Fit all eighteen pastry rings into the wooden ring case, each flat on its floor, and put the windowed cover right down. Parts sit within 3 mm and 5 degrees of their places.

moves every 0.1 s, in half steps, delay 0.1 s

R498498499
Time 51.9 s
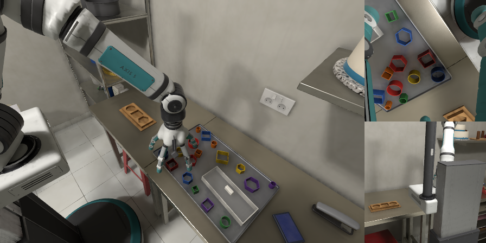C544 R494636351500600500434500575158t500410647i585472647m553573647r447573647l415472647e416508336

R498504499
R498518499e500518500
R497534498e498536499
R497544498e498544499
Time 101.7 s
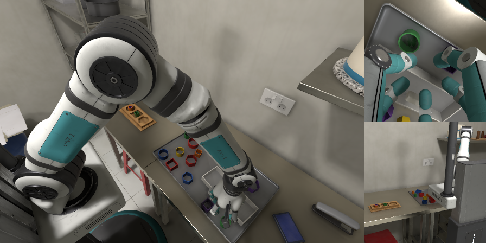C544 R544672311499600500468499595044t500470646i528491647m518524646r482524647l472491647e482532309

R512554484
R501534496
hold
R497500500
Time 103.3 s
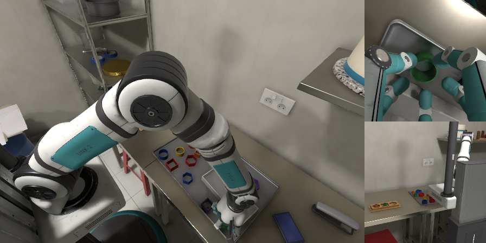C544 R547687308500600500468500595044t500470646i528491647m518524646r482524647l472491647e490540308

R498514499
hold
R498498499
hold
Rt500501500i498501500m499499500r501499500l502501500
Rt500505500i495502500m497497500r503496500l505502500
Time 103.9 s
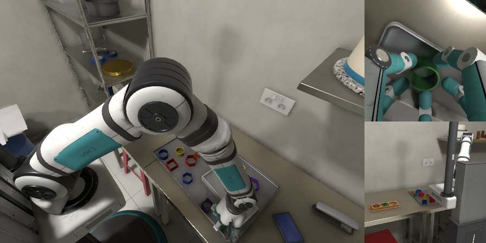C544 R547689308500600500468500595044t500470646i528491647m518524646r482524647l472491647e491541308

hold
Rt500504500m497497500
Rt500501499i497501498m498498499r502497498l504501498
Rt500504498i492502496m496494497r505494496l508502496
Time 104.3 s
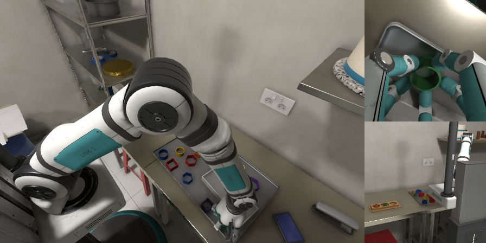C544 R547689308500600500468500595037t500474647i525492647m516522647r484521647l475492647e491541308

R497496500
R497480500i493502497m497495497r504495497
R497460500m497496498r503495498
R492434507
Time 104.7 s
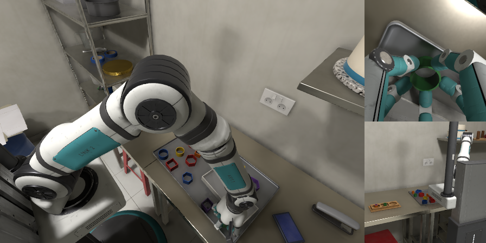C544 R547685308500600500468500595035t500474646i524492646m516521646r485521646l476492646e488538308

R484418518
R468418539500502500500
R453434560
R441460575500502500500
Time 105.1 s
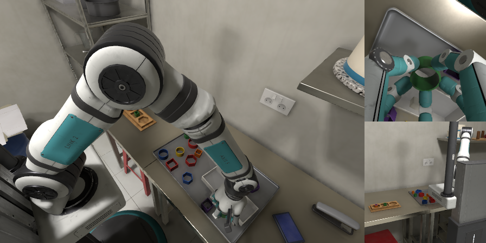C544 R540669316500600500469500595035t500474646i524492646m516521646r485521646l476492646e476527311

R434482581
R432494584502502501500
R432498584502504501500
R432498584
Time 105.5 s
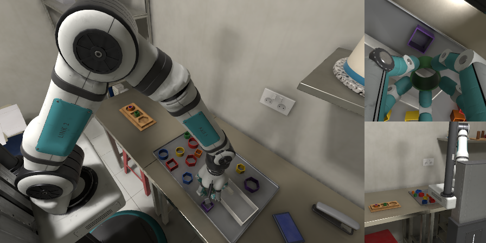C544 R526667334500600500470501596035t500474646i524492646m516521646r485521646l476492646e468522319

R432498584502502501500
R435498583502502501500
R435498583
R432500584502502501500
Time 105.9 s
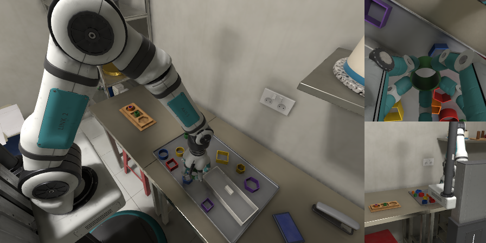C544 R512667353500600499472501596035t500474646i524492646m516521646r485521646l476492646e461520327

R432500584502504501500
R435498583
R435498583502502501500
R435498583502502501500
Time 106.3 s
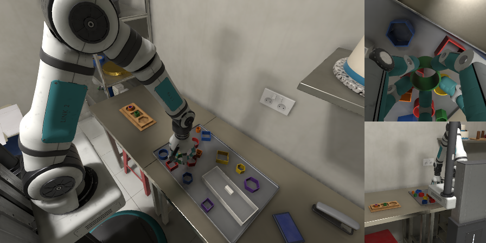C544 R498667372500600499474501597035t500474646i524492646m516521646r485521646l476492646e455519335

R435498583502504501500
R435498583t500504498i493503497r502495498l506501497
R435498583502502501500
R435498583502502501500
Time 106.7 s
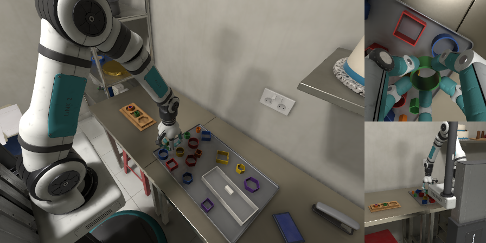C544 R484667390500600499476501597035t500474646i525492646m515521646r485520646l476492646e449521344

R435500583502502501500
R435500583502502501500
R435498583502502501500
R435498583502504501500
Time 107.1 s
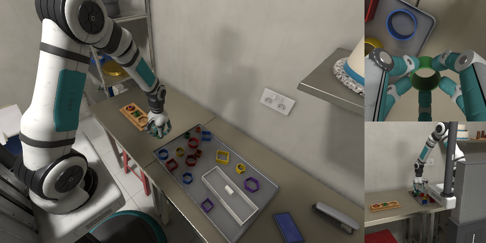C544 R469667409500600499478501598035t500474646i524492646m515521646r485520646l476492646e443524353

R435498583
R435498583503502500500
R435498583502502501500
R435498583502502501500
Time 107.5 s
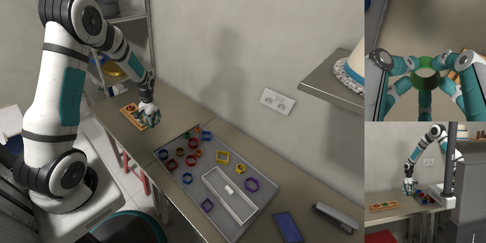C544 R455667428501600499480501598035t500474646i524492646m515521646r485520646l476492646e437529362

R435498583502502501500
R434498581502502501500
R434498581502504501500
R435496583
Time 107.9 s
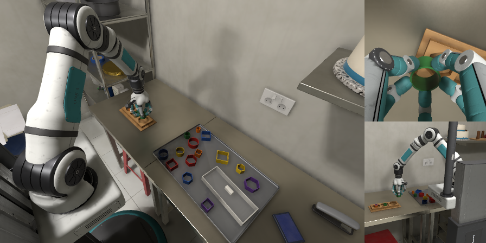C544 R441667446500600499482501598035t500474646i524492646m515521646r485520646l476492646e430536371

R435496583502502501500
R436498582502502501500
R434500581
R434504581503504500500
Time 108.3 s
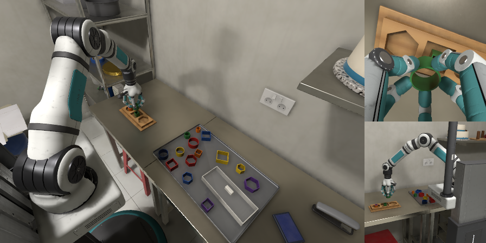C544 R427667465500600499484501599035t500474646i524492646m515521646r485520646l476492646e424547380

R437514580i493501497r503496498l506502498
R447536568500502500500
R459554552500502500500
R476554529
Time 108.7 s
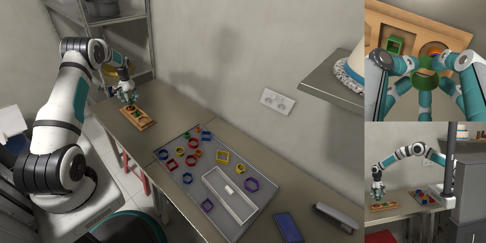C544 R415675480501600499486501599035t500474646i524492646m515521646r485521646l476492646e418564390

R490540510
R498520499
R500506497
R500500497502500501500
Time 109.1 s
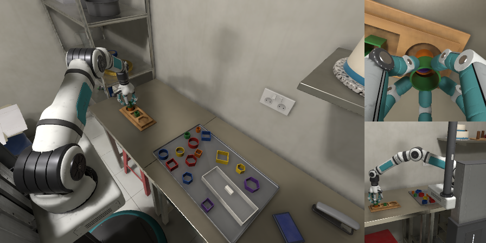C544 R414681482501600499486501599035t500474646i524492646m515521646r485521646l476492646e418570392

hold
hold
R502498497
R504498495
R502500494
